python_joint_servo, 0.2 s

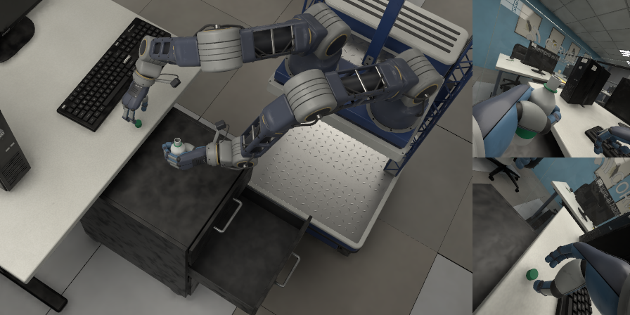R joints 21 65 -47 107 113 62 -130, 566 -510 780, 0 0 -100, 100 -10 0, 36, tips 13 15 105, 20 64 105, 5 64 105, -9 34 55. L joints -30 65 12 102 -20 -67 72, 642 -349 856, -6 -97 -23, -99 8 -9, 0, tips 13 -36 101, 16 -44 102, 3 -38 101, -10 -39 99. Torso joints 518. Camera 1246 120 2233, -44 -19 -88, -52 85 8
right.servo_j([0.363, 1.133, -0.824, 1.871, 1.968, 1.087, -2.275])
right.gripper.move(0.036)
right.move_thumb(0.013, 0.015, 0.105)
right.move_index(0.020, 0.064, 0.105)
right.move_middle(0.005, 0.064, 0.105)
right.move_ring(-0.009, 0.034, 0.055)
left.servo_j([-0.531, 1.140, 0.208, 1.780, -0.355, -1.162, 1.253])
left.gripper.move(0.000)
left.move_thumb(0.013, -0.036, 0.101)
left.move_index(0.016, -0.044, 0.102)
left.move_middle(0.003, -0.038, 0.101)
left.move_ring(-0.010, -0.039, 0.099)
torso.move(0.518)

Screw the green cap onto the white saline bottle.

right.servo_j([0.363, 1.132, -0.824, 1.872, 1.969, 1.086, -2.274])
right.move_thumb(0.013, 0.014, 0.104)
left.servo_j([-0.531, 1.139, 0.208, 1.781, -0.355, -1.161, 1.253])
left.move_thumb(0.012, -0.052, 0.094)
left.move_index(0.016, -0.032, 0.097)
left.move_middle(0.004, -0.037, 0.100)
left.move_ring(-0.009, -0.037, 0.098)
